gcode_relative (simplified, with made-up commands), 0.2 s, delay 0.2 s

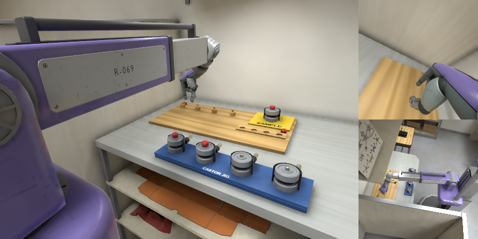R 755 182 99, -1 -1 -100, 37 93 -1, 13, tips 15 25 122, 15 70 123, 6 36 87, -9 31 78, -18 32 70. Base. Camera 28 -292 365, 75 54 -39, 57 -82 -7

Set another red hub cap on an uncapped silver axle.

G91 G1 X39.6 Y33.2 Z-10.1 A0.0 B0.1 C-5.9 S13.0
